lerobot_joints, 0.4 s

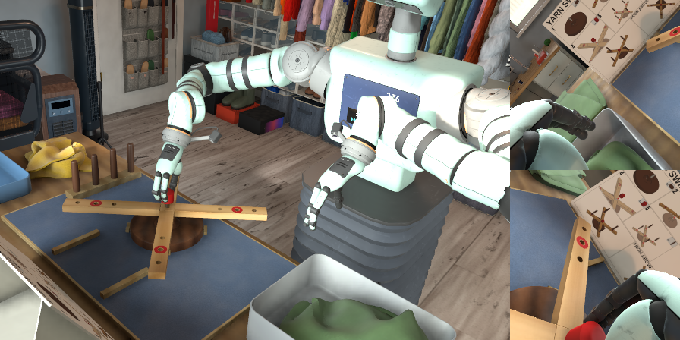R joints 31 69 -26 119 77 -76 50, 478 -276 112, -1 -1 -100, 94 34 -1, 23, tips 8 18 105, 14 53 105, 4 54 105. L joints 83 50 -65 138 99 -127 144, 394 76 205, 0 0 -100, -100 1 0, 81, tips 13 10 103, 18 -89 104, 3 -90 105. Torso joints 237. Base. Camera 1075 446 678, -69 -56 -46, -66 74 9
{"right_j1.pos": 31.2, "right_j2.pos": 69.2, "right_j3.pos": -26.1, "right_j4.pos": 119.4, "right_j5.pos": 76.9, "right_j6.pos": -75.7, "right_j7.pos": 50.1, "right_grip.pos": 28, "right_thumb_x.pos": 8.1, "right_thumb_y.pos": 18.4, "right_thumb_z.pos": 104.6, "right_index_x.pos": 13.8, "right_index_y.pos": 53.2, "right_index_z.pos": 105.4, "right_middle_x.pos": 3.6, "right_middle_y.pos": 54.4, "right_middle_z.pos": 104.9, "left_j1.pos": 83.4, "left_j2.pos": 49.8, "left_j3.pos": -65.0, "left_j4.pos": 137.9, "left_j5.pos": 98.7, "left_j6.pos": -126.8, "left_j7.pos": 144.4, "left_grip.pos": 100, "left_thumb_x.pos": 12.8, "left_thumb_y.pos": 10.3, "left_thumb_z.pos": 103.3, "left_index_x.pos": 17.8, "left_index_y.pos": -89.0, "left_index_z.pos": 104.3, "left_middle_x.pos": 3.5, "left_middle_y.pos": -89.5, "left_middle_z.pos": 105.3, "t1.pos": 236.5, "forward.pos": 0.0, "left.pos": 0.0, "turn_left.pos": 0.0}

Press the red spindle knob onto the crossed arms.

{"right_j1.pos": 30.1, "right_j2.pos": 67.9, "right_j3.pos": -26.8, "right_j4.pos": 118.5, "right_j5.pos": 74.6, "right_j6.pos": -74.3, "right_j7.pos": 49.1, "right_grip.pos": 9, "right_thumb_x.pos": 14.3, "right_thumb_y.pos": 50.4, "right_thumb_z.pos": 92.6, "right_index_x.pos": 16.5, "right_index_y.pos": 34.4, "right_index_z.pos": 98.2, "right_middle_x.pos": 4.0, "right_middle_y.pos": 45.5, "right_middle_z.pos": 101.9, "left_j1.pos": 83.4, "left_j2.pos": 49.8, "left_j3.pos": -65.0, "left_j4.pos": 137.9, "left_j5.pos": 98.7, "left_j6.pos": -126.8, "left_j7.pos": 144.4, "left_grip.pos": 100, "left_thumb_x.pos": 12.8, "left_thumb_y.pos": 10.3, "left_thumb_z.pos": 103.3, "left_index_x.pos": 17.8, "left_index_y.pos": -89.0, "left_index_z.pos": 104.3, "left_middle_x.pos": 3.5, "left_middle_y.pos": -89.5, "left_middle_z.pos": 105.3, "t1.pos": 236.5, "forward.pos": 0.0, "left.pos": 0.0, "turn_left.pos": 0.0}
